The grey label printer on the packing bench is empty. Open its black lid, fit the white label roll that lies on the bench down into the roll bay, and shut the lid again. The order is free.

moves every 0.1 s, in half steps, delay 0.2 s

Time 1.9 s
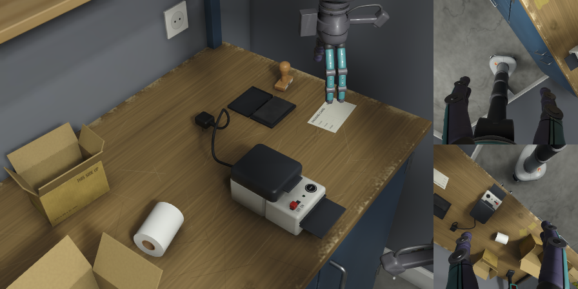C542 R531598392500600501509501400083t500450596i508549597m492549597e584544377 L546610313500600500491500600083t500550596i508451597m492451597e565562261

hold
R500508500502502504500t500504500i500496500m500496500
R499520502504504508500t500507500i500493500m500493500
R496538502506506515500t500510500i500490500m500490500
R495556503509510520500t500511500i500490500m500490500
R493568505513514526500t500509500i500489500m500489500
R492574504513516528500t500507500i500489500m500489500
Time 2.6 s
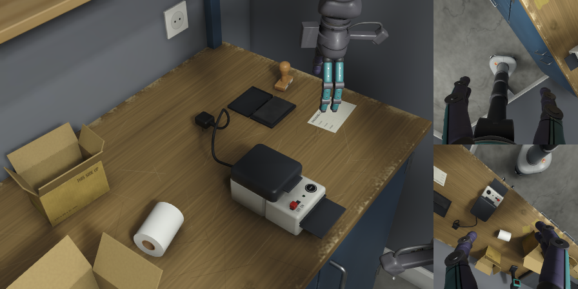C542 R530604393491600504505505400070t500459596i508540597m492540597e585543377 L546610313500600500491500600083t500550596i508451597m492451597e565562261

R492576504513514528500t500505500i500489500m500489500
R491576505515514530500t500505500i500489500m500489500
R491576505515514530500t500506500i500489500m500489500
R490576502513514531500t500507500i500495500m500495500
R491578505513514531500t500508499i500495499m500495499
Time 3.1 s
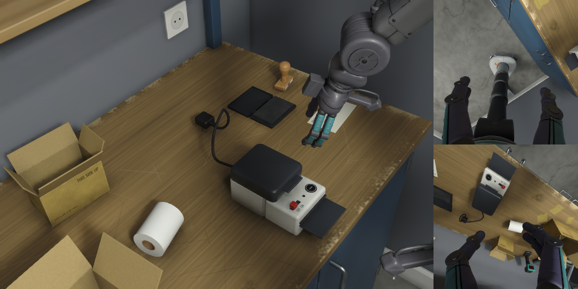C542 R528625394467592520488517402045t500468597i508525597m492525597e579545372 L546610313500600500491500600083t500550596i508451597m492451597e565562261

R491580508510514532500t500508499
R497584513505508532500t500505500i500498500m500498500e432574512
R505590522499502533500t500505500e445586556
R513582531492494529500t500508499i500493499m500493499
R521564535484486523500t500501500i500499500m500499500
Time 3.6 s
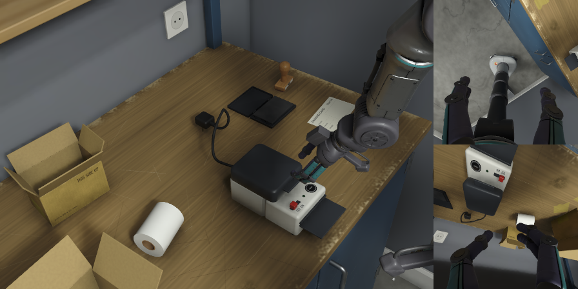C542 R526648397445578531473518406029t500478596i508519597m492519597e560559367 L546610313500600500491500600083t500550596i508451597m492451597e565562261

R525548536478480518500t500500501
R526536534476476514500t500498500
R525530533478476511500i500502500m500502500
R525528530479476506500
R521524525483480505500
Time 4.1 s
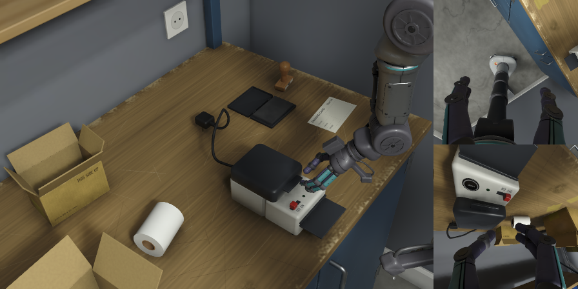C542 R532663406428569507486496401025t500481596i508517597m492517597e562577394 L546610313500600500491500600083t500550596i508451597m492451597e565562261

R515516517489488504500
R507508508493492502500
R503502503
hold
hold
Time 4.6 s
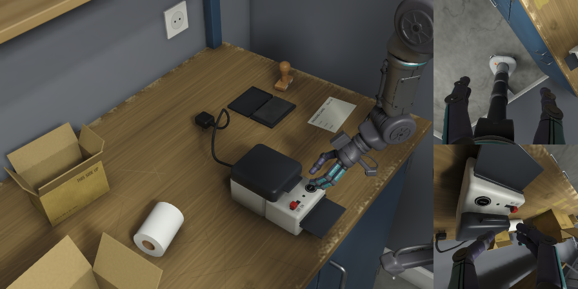C542 R536668410426566489500484401026t500481596i508518597m492518597e570584406 L546610313500600500491500600083t500550596i508451597m492451597e565562261

R498502499499500502500
R497512497498500506500
R497524497495500509500
R496536499494502511500
R492542504494502511500
R488534508495502509500
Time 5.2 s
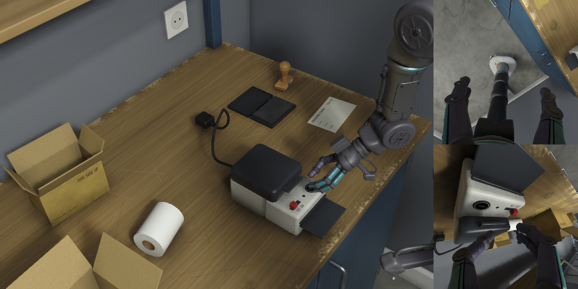C542 R535670410423563488501482402026t500481596i508518597m492518597e571588407 L546610313500600500491500600083t500550596i508451597m492451597e565562261

R485522509498502506500
R481512508
R478506508
R483502505502500501500
R490500502504500501500
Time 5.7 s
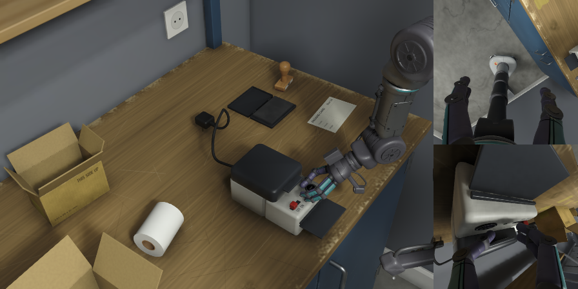C542 R531678412419557487500479402026t500481596i508518597m492518597e572599408 L546610313500600500491500600083t500550596i508451597m492451597e565562261

R494502501513498500500t500499501
R497502497521498499500t500497501i500502500m500502500
R498500496527496499500
R497498497531494500500t500496501
R498498499534494499500t500496501i500504502m500502500
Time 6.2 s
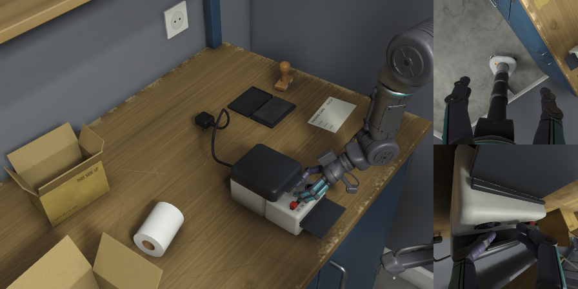C542 R529679413419558492501488401026t500481596i508518596m492519597e570600407 L546610313500600500491500600083t500550596i508451597m492451597e565562261

R500500497536494500500t500495501e488498490
R498498496533496501500t500497500
R498496496528496500500i500505502
R498498499518496499500i500506502
Ri500507502
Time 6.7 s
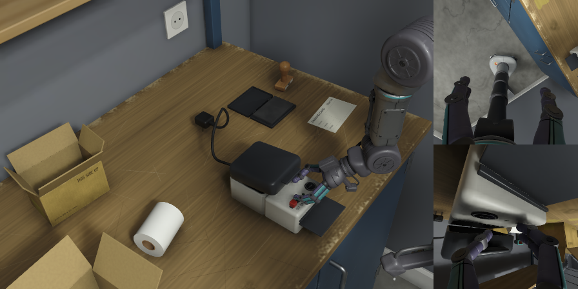C542 R529678412418557505505516401031t500477597i508518596m492521597e567598405 L546610313500600500491500600083t500550596i508451597m492451597e565562261

hold
Rt500501500i500508501
R502500501500502500500
R499488504500504500500i500509501
R494472511497506500500
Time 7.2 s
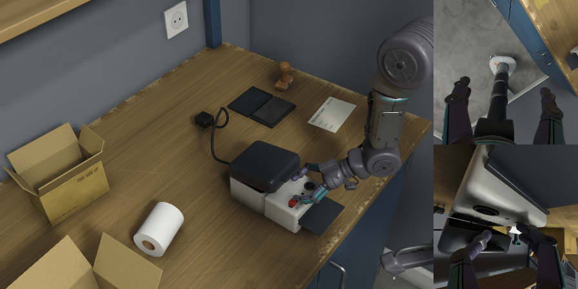C542 R528677412418557509507524403032t500476596i508519597m492521597e565597403 L546610313500600500491500600083t500550596i508451597m492451597e565562261

R486452514494512501500i500501500
R477438515492520501500i500496499
R465432521492520501500t500499500
R456434529492518501500e511446496
R448442535492516501500i500498500
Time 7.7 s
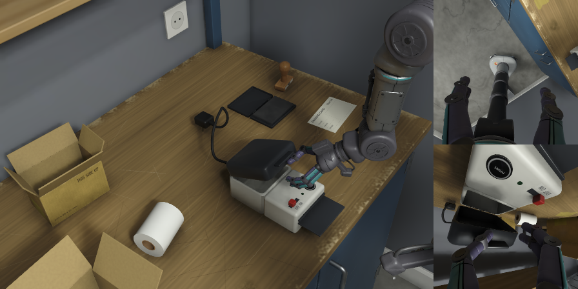C542 R524666416419557516495519402033t500478596i508524597m492521597e566588403 L546610313500600500491500600083t500550596i508451597m492451597e565562261

R443452539490516502500
R438462542492516504500t500498500
R439472543493516502500
R451484535494512501500
R467492525496508502500
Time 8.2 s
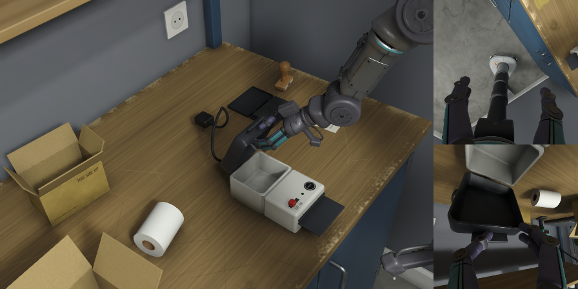C542 R509652426421557524479511403032t500478596i508522597m492521597e568579402 L546610313500600500491500600083t500550596i508451597m492451597e565562261

R484496513
hold
R500500500500500500500
Rt500500501
R503498497
R511494486
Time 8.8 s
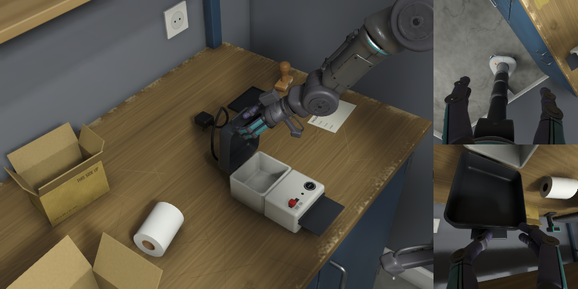C542 R503650431422557526474509404033t500477596i508521597m492521597e567582402 L546610313500600500491500600083t500550596i508451597m492451597e565562261

R517488473500502500500t500499500i500502500m500502500
R494480454499504502500t500495500i500505500m500506500
R463474437497504503500t500492499i500509500m500509500
R440474428497504503500t500489500i500511500m500511500
R428474427497506503500t500489500i500512500m500512500
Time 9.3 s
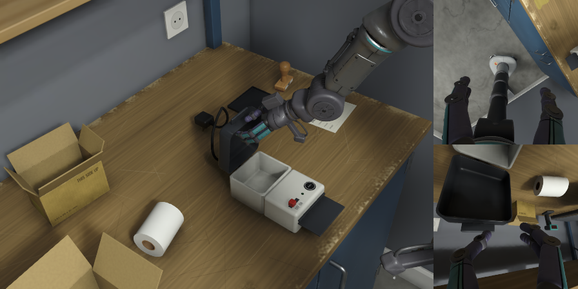C542 R503647423422557527472508404038t500475597i508524597m492524597e564577398 L546610313500600500491500600083t500550596i508451597m492451597e565562261

R427474425497506503500t500488500i500512500m500512500
R429474425496506505500t500488500i500512500m500512500
R435476427495510506500t500488500i500512500m500512500
R443478431495512506500t500491500i500509500m500509500
R458484443496510505500i500505499
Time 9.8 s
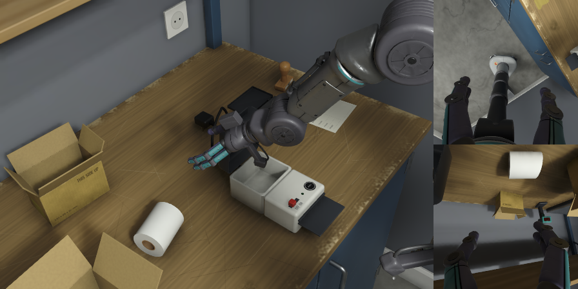C542 R484640403422555530466504406073t500457597i508542597m492542597e553576377 L546610313500600500491500600083t500550596i508451597m492451597e565562261

R475490461496506505500
R488494483
Ri500501500
hold
hold
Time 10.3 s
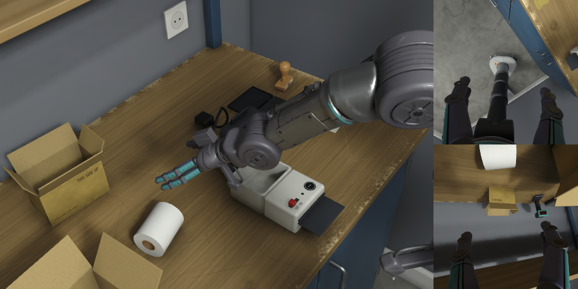C542 R475637392422553534460500408083t500450596i508549597m492549597e549579361 L546610313500600500491500600083t500550596i508451597m492451597e565562261

hold
hold
hold
R502498501
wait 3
R501502498 L501502498
R501510498e502510501 L501510498e500512500
R500524500e500524503 L500522500e502526501
R502534501e502536501 L502534501e502536501
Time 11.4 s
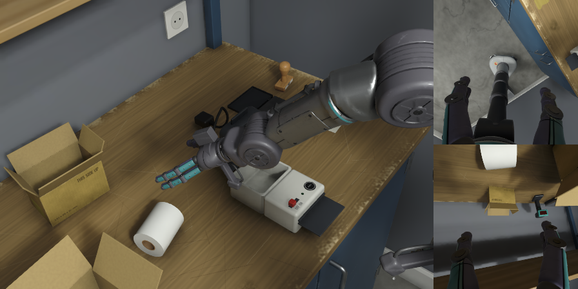C542 R476637392422553534460500408083t500450596i508549597m492549597e549579361 L546611313500600500491500600083t500550596i508451597m492451597e565562261

R502544501e500544500 L502544501e500542500
R500552500e497550500 L500552500e497546500
R500546500e497546500 L500548500e497544500
R500540500e500540500 L500540500e500540500
R501538498e500540500 L503538500e500540500
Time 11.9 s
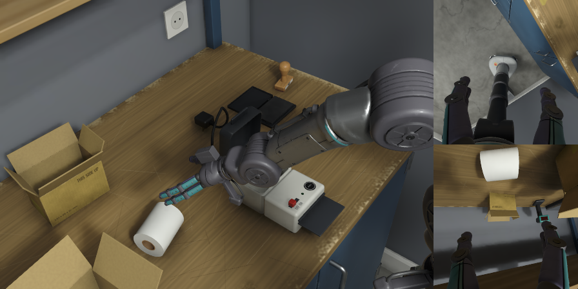C542 R476648392422553534460500408083t500450596i508549597m492549597e549590362 L546621313500600500491500600083t500550596i508451597m492451597e565572261

R501540498e500540500 L503540500e500540500
R500540500e500540500 L500540500e500540500
R500540500e500540500 L500540500e500540500
R502538501e500540500 L500538500e500540500
R502538501e500540500 L500538500e500540500
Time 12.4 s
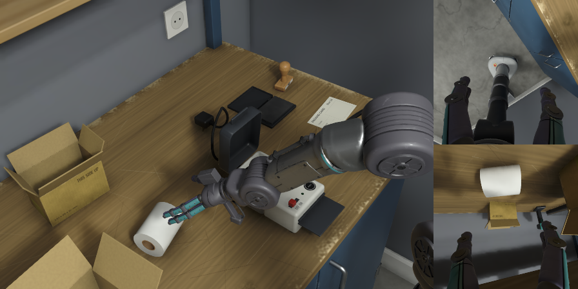C542 R476660392422553534460500408083t500450596i508549597m492549597e549601362 L546633313500600500491500600083t500550596i508451597m492451597e565584261

R500538500e500540500 L500538500e500540500
R500538500e500540500 L500538500e500540500
R500540500e500540500 L501540498e500540500
R501538498e500538500 L503538500e500540500
R501530498e503534500 L500530500e503538500
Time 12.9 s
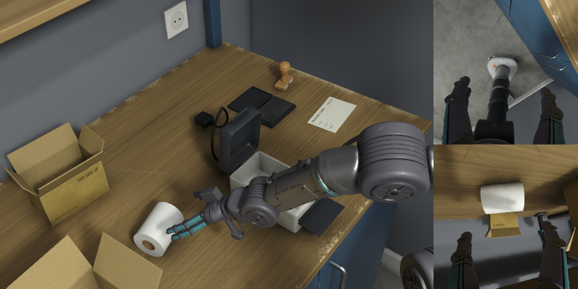C542 R476671392422553534460500408083t500450596i508549597m492549597e549612362 L546644313500600500491500600083t500550596i508451597m492451597e565595261

R500520500e503524500 L500520500e504530501
Re503510500
hold
hold
hold
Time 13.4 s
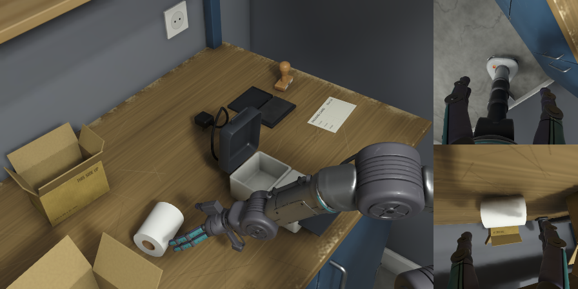C542 R476678392422553534460500408083t500450596i508549597m492549597e549620362 L546651313500600500491500600083t500550596i508451597m492451597e566603261

hold
R493508505
R483516512
R475520515500498500500
R471524517
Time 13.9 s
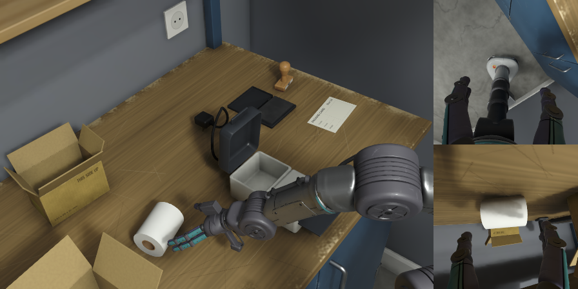C542 R474679393422553534460500408083t500450596i508549597m492549597e549621362 L546651313500600500491500600083t500550596i508451597m492451597e565603261

R473522514
R477516512
R481512511
R485510506
R490506502
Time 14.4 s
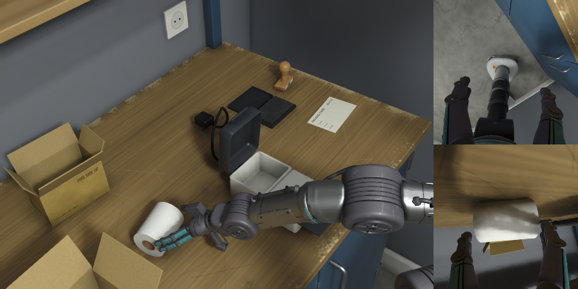C542 R467684397422553533461500408083t500450596i508549597m492549597e547634366 L546651313500600500491500600083t500550596i508451597m492451597e565603261

R497502500
hold
Rt500502500i500498500m500498500
Rt500505500i500495500m500495500
Rt500508500i500492500m500492500
Rt500505500m500500499
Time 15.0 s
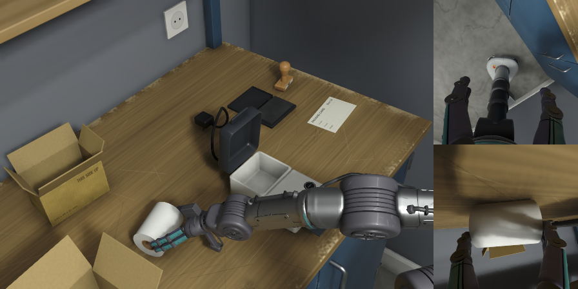C542 R465686397422553533461500408083t500451597i508548597m492548597e547639367 L546651313500600500491500600083t500550596i508451597m492451597e565603261

Rt500513504i500490503m500490503
Rt500529504i500479504m500478504
Rt500541500i500469503m500468503
Ri500468502
Rt500540497i500467501m500466501
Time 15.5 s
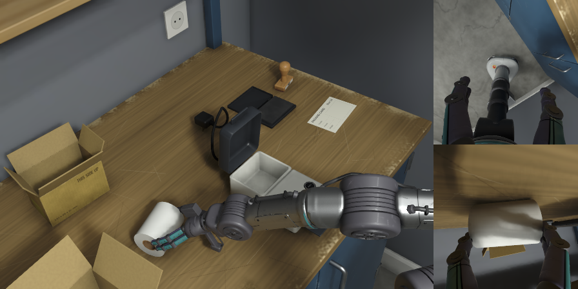C542 R466686397422553533461500408079t500455597i508546597m492546597e547639367 L546651313500600500491500600083t500550596i508451597m492451597e565603261

hold
Ri500466501
R502498501
R507484498501500498500
R514468496500502497500
R526448493495504493500
R541436494490504487500
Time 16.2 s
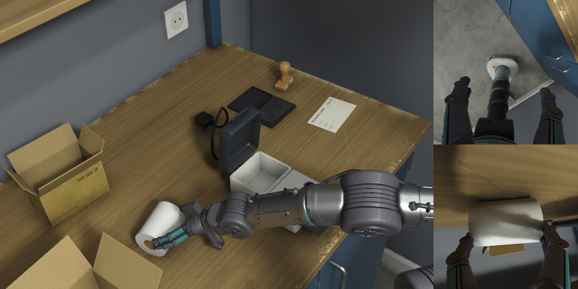C542 R466683397422554533461500408078t500456597i508546597m492546597e547637367 L546651313500600500491500600083t500550596i508451597m492451597e565603261

R554444503488508480500
R564458510485510475500
R567464513483510473500
R566466514483512473500
R565466519483512473500
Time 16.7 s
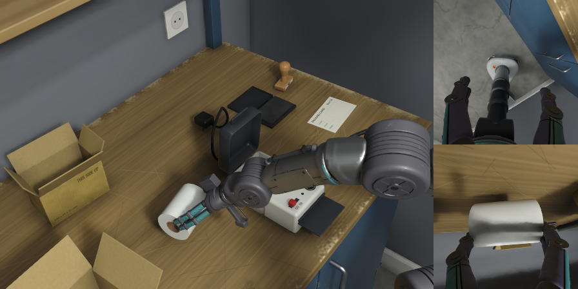C542 R480670398435570531454497411078t500456597i508545597m492546597e551614366 L546651313500600500491500600083t500550596i508451597m492451597e565603261

R562470525483512473500e525464510
R561474536483512473500
R559478545483510473500
R558484559484510472500
R554490567484512472500
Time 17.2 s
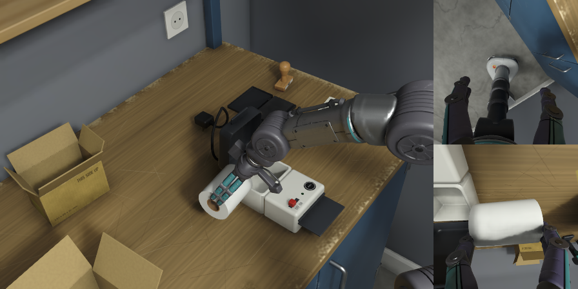C542 R498663405459588524444496417078t500456597i508545597m492546597e559602370 L546651313500600500491500600083t500550596i508451597m492451597e565603261

R550492569485512475500
R545494565486510479500
R534496550490506484500
R522498530493504489500
R511498514498502493500
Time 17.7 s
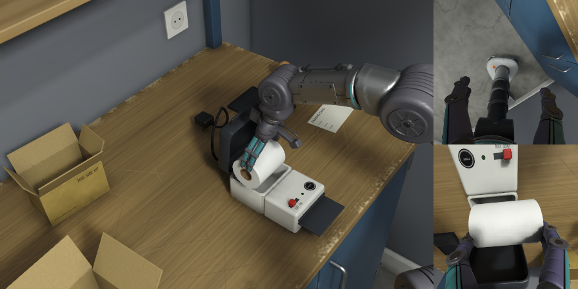C542 R512661423483598513436499424078t500456597i508545597m492546597e562605383 L546651313500600500491500600083t500550596i508451597m492451597e565603261

hold
hold
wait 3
R498498499
hold
R500498497
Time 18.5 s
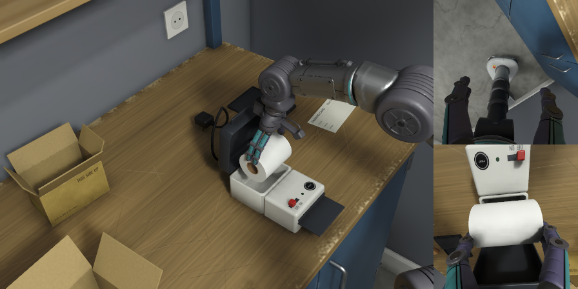C542 R514661426487598512435501424078t500456597i508545597m492546597e562607386 L546651313500600500491500600083t500550596i508451597m492451597e565603261

hold
hold
R500506503
R499516507499500502500
R497522510
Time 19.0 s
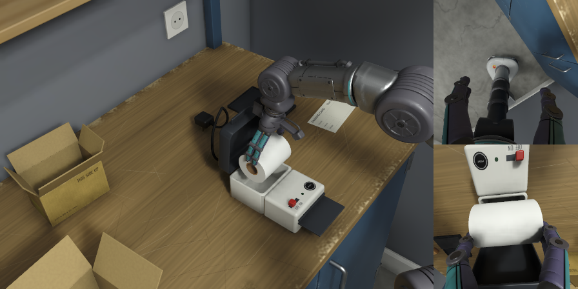C542 R514661425487598512435501424078t500456597i508545597m492546597e562607386 L546651313500600500491500600083t500550596i508451597m492451597e565603261

R495526509
R494530508
R495532506
R496532502t500538497i500465500
R499532502
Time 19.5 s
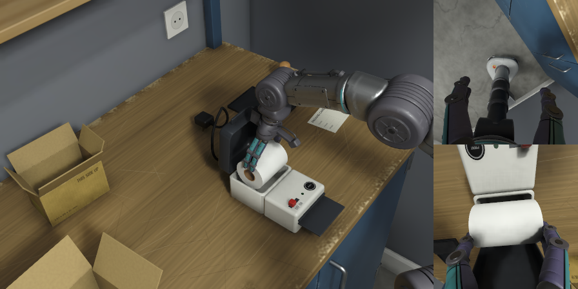C542 R512669428487598511435500424078t500456597i508545597m492546597e560613389 L546651313500600500491500600083t500550596i508451597m492451597e565603261

R500530500
R500530500
R501524498
R501518498t500530500i500474502m500474502
R500508500t500510502i500491502m500491502
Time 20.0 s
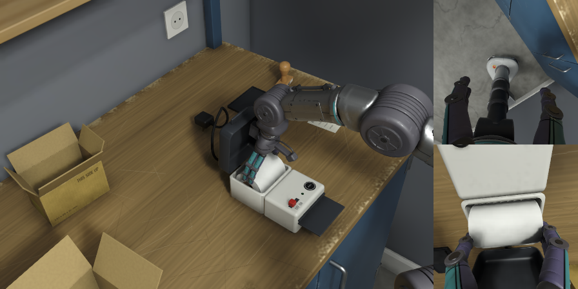C542 R512678428487598511435500424078t500456597i508545597m492545597e559618390 L546651313500600500491500600083t500550596i508451597m492451597e565603261

Rt500499500i500501500m500501500
R500500500
Ri500501500m500501500
Rt500500501
Rt500498501i500501501m500501501
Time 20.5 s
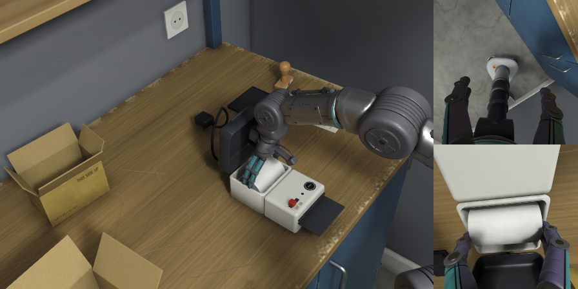C542 R512679428486598511435499424083t500453596i508547597m492547597e558619390 L546651313500600500491500600083t500550596i508451597m492451597e565603261

Ri500501501
hold
Rm500499500
Rt500501500
hold
hold
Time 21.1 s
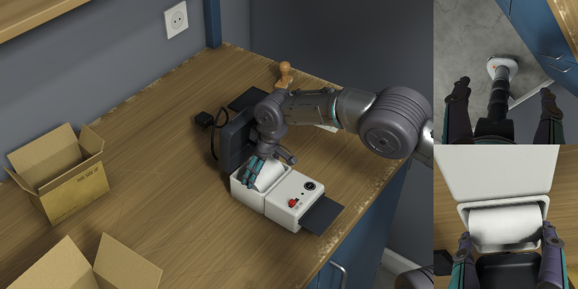C542 R512679428487598511435500424083t500450597i508549597m492548597e558619390 L546651313500600500491500600083t500550596i508451597m492451597e565603261

R504484498
R505464497502500501500
R506442502509502508500t500499500
R510428510518504512500m500501500
R513422516526504516500i500501499e522434466
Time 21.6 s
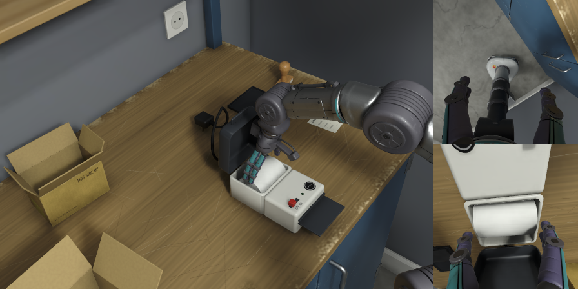C542 R513674428485598513435500424083t500451597i508549597m492548597e559616389 L546651313500600500491500600083t500550596i508451597m492451597e565603261

R512420520529504518500e525438463
R508418525529504521500e524450470
R500418531528504520500
R482426545523504516500t500500499
R463440558518502512500
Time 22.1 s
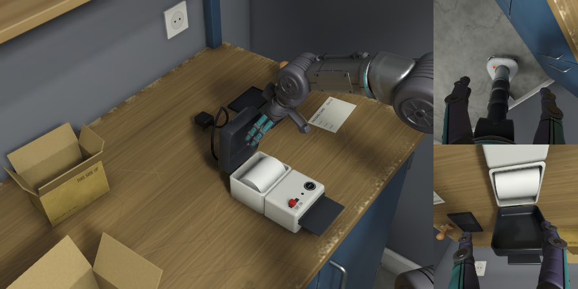C542 R515652434470588537431507428083t500450597i508549597m492549597e565599382 L546651313500600500491500600083t500550596i508451597m492451597e565603261

R456470557512502507500
R457496547
R472514529502500501500
R488526511
R505520494501500498500
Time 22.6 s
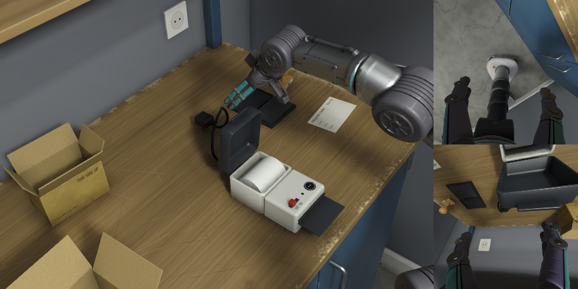C542 R505643448465581547429510430083t500450596i508549597m492549597e562610389 L546651313500600500491500600083t500550596i508451597m492451597e565603261

R522510479498502496500
R540502466496502492500
R551502456496502486500
R557510451495504483500
R557518451494504482500
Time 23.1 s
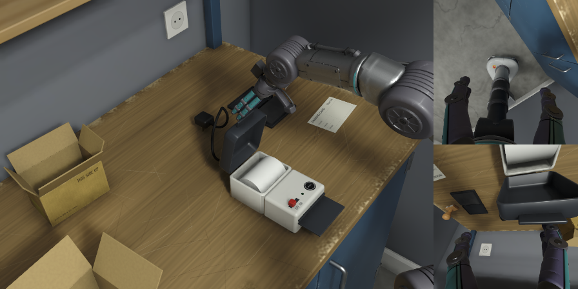C542 R511647443469583547429512431083t500450596i508550596m492549597e563605386 L546651313500600500491500600083t500550596i508451597m492451597e565603261

R555530454494504479500
R552540457492504478500
R546550462492504478500 L500500500
R539558467494504479500
R527556476494502482500
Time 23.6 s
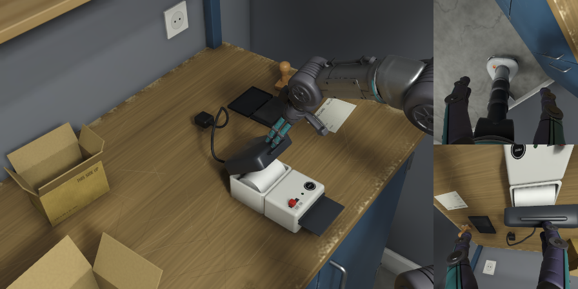C542 R526655430486590542429521433083t500450596i508550596m492549597e566595375 L546651313500600500491500600083t500550596i508451597m492451597e565603261

R518548484494502485500
R512536492498502490500
R507526495
R504520495498500499500
R503520497m500500499
